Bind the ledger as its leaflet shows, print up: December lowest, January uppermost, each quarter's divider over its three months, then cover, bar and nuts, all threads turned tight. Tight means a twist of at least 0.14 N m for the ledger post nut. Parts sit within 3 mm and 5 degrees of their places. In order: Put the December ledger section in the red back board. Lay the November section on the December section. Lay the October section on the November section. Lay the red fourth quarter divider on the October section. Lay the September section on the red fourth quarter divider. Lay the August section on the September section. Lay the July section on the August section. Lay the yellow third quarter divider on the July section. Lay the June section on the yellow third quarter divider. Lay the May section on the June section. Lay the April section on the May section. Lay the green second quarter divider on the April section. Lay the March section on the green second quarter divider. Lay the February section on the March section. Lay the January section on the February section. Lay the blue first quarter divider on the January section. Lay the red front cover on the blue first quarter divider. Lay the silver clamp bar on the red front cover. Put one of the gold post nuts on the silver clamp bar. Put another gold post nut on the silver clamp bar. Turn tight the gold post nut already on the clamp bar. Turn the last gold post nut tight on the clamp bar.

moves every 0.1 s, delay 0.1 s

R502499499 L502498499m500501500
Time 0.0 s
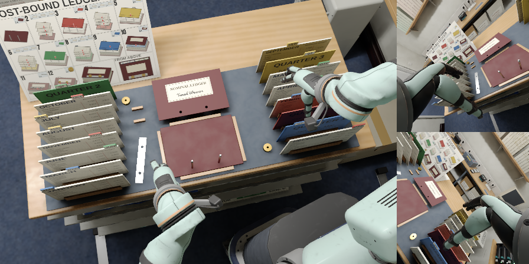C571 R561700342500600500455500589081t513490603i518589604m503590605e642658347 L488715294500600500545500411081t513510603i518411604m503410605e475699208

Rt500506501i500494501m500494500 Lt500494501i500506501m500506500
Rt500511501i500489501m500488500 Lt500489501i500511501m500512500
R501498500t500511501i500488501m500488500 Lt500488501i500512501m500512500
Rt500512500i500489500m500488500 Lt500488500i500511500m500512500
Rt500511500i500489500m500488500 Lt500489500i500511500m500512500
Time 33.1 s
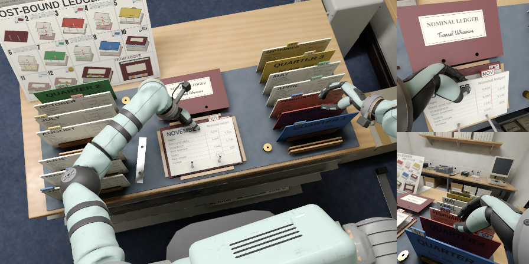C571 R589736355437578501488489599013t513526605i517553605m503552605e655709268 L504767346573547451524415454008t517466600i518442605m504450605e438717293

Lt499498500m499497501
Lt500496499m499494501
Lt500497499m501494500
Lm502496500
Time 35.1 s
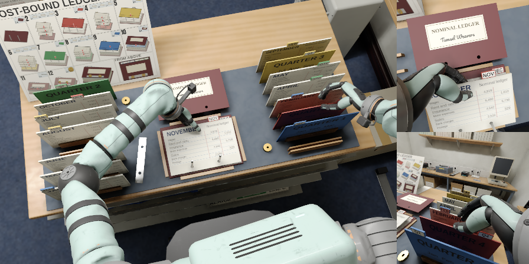C571 R589736355437578501488489599013t513526605i517553605m503552605e655709268 L503768348566561456535423446016t513474604i518445606m503448606e437715294

L492492505509500511500
L488483500511500506500
L479474498511501501500
L468467500511502498500
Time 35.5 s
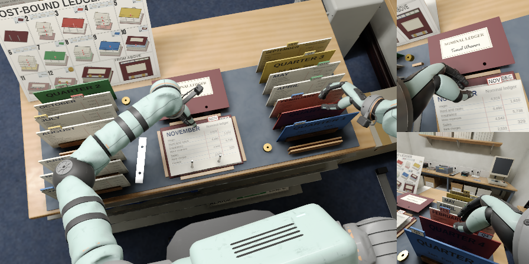C571 R589737355437578501488489599013t513526605i517553605m503552605e655709268 L499764351555577467547439436014t513474605i518447606m503447605e434710295

L462463502511503496500
L460463503509504495500
L459465504508504495500
L459465505508504494500
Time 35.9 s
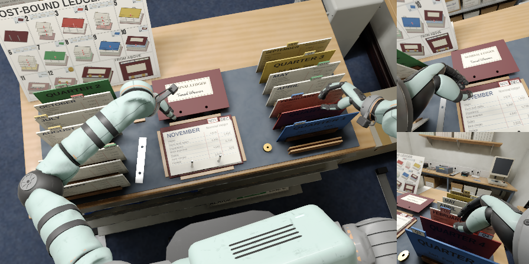C571 R589736355437578501488489599013t513526605i517553605m503552605e655709268 L484749352557579478542449425014t513474605i518448606m503448605e419704287

L458466505508504495500
L456468505510504496500
L454472505512504496500e481497474
L452476505514504497500
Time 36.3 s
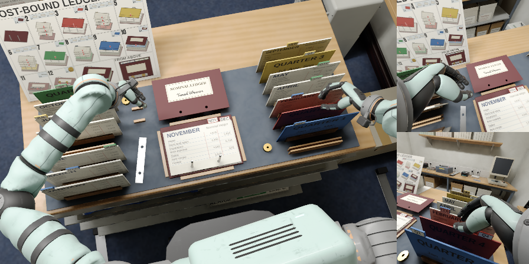C571 R589736355437578501488489599013t513526605i517553605m503552605e655709268 L465734354561578485534458416014t513474605i518448606m503448605e408698276

L452483506516503499500
L454490506517501501500
L456496505518500502500
L458501505519500503500
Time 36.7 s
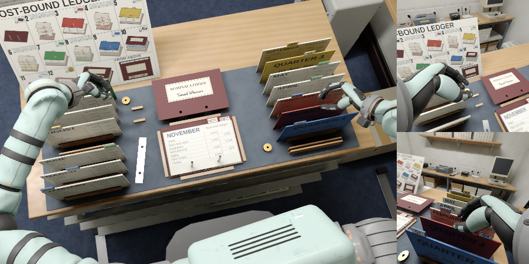C571 R589736355437578501488489599013t513526605i517553605m503552605e655709268 L444727357562579501529479407014t513474605i518448606m503448605e401699264

L459507504518500504500
L457513503516500503500
L462518501512500502500
L473521498
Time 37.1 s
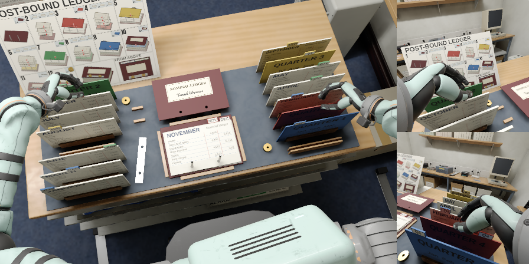C571 R589736355437578501488489599013t513526605i517553605m503552605e655709268 L424729360558579522529506404014t513474605i518448606m503448605e400706255

L485521497
L495521498
L500517498
L501514498
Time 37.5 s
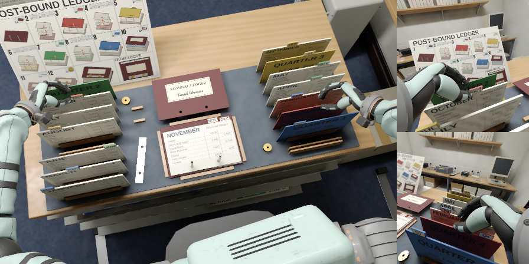C571 R589736355437578501488489599013t513526605i517553605m503552605e655709268 L416739359557578526529511405014t513474605i518448606m503448605e402712252

L501511497
L501508497
L501506497
L500505497
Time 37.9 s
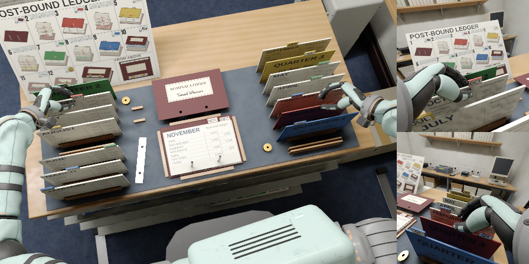C571 R589736355437578501488489599013t513526605i517553605m503552605e655709268 L417745359557578526529511405014t513474605i518448606m503448605e403714252

L500502497
hold
hold
hold
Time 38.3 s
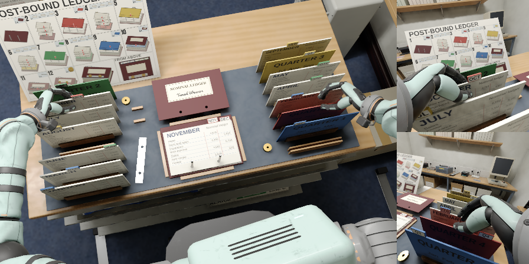C571 R589736355437578501488489599013t513526605i517553605m503552605e655709268 L417747358557578526529511405014t513474605i518448606m503448605e404715251

hold
hold
L501499499
hold
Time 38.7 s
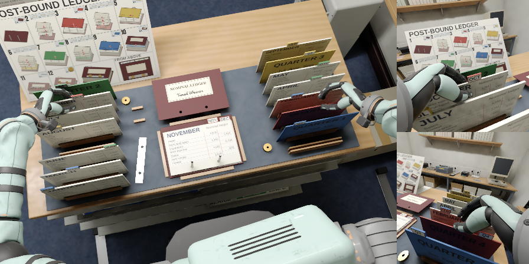C571 R589736355437578501488489599013t513526605i517553605m503552605e655709268 L417746358557578526529510405014t513474605i518448606m503448605e404715251

hold
hold
Lt501487497
Lt502484494
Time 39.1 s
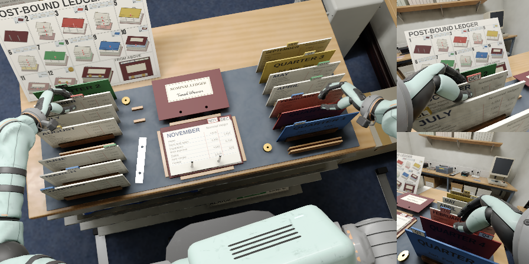C571 R589736355437578501488489599013t513526605i517553605m503552605e655709268 L417747358557578526529510405014t513474605i518448606m503448605e404715251

Lt502484494
Lt503485492
Lt503485492
Lt503486491i499503499m501502499
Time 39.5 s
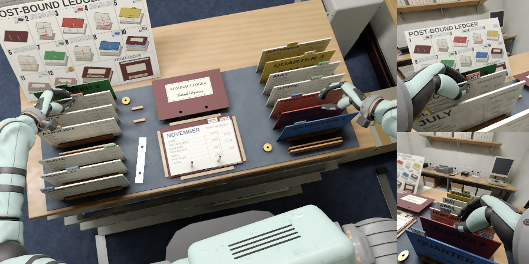C571 R589736355437578501488489599013t513526605i517553605m503552605e655709268 L417747358557578526529510405000t515459600i518446606m503446606e404715251

Lt503486490i499505498m501505498
Li499507498m501507498
Li499508497m501508497
Li500508498m500508497
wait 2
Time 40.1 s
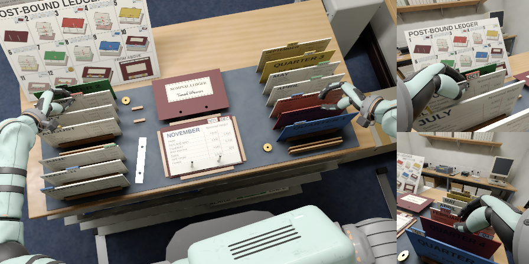C571 R589736355437578501488489599013t513526605i517553605m503552605e655709268 L417747358557578526529511405000t515456598i518446606m504446606e404715251

L501495498501500500500
L502492496503500500500
L501487496505500501500
L501482497506500502500
L505472500506500501500
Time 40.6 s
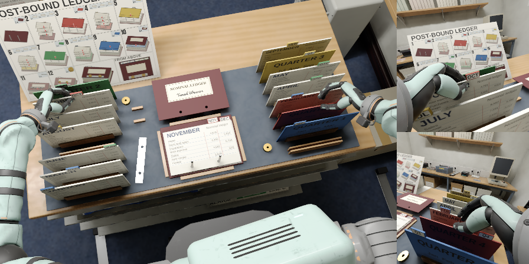C571 R589736355437578501488489599013t513526605i517553605m503552605e655709268 L417744357556577530529515405000t516456598i518446606m504446606e403715249

L510463503505500500500
L516457508499500500500e495483512
L521455511493500499500m500501500
L526456513490500498500i500507498m499501500
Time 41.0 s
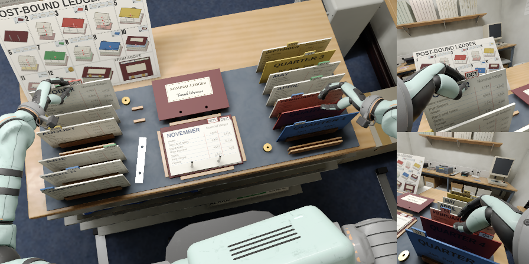C571 R589736355437578501488489599013t513526605i517553605m503552605e655709268 L421729359555577533529520406000t516455597i518445606m504447605e401710250

L528458512489500497500
L531465509486500497500t501489493i500506499m499504499
L534474506484500497500m500506498
L535484504483500497500t501491494i499506499m501508497
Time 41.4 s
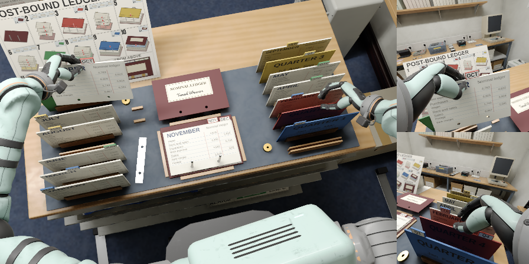C571 R589736355437578501488489599013t513526605i517553605m503552605e655709268 L434712365558579519530501404000t516453596i518444606m503445606e401697264

L535492502482501496500
L534499500483500496500
L534504499483500497500
L533507498482500497500
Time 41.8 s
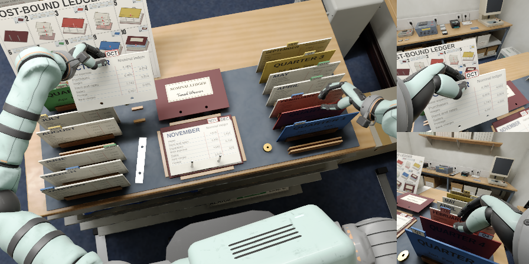C571 R589736355437578501488489599013t513526605i517553605m503552605e655709268 L450709366563578498529474408000t516453596i518443606m503446606e406690277

L533510497483500497500
L534512496483500496500
L534514495483500496500
L534516493483500497500
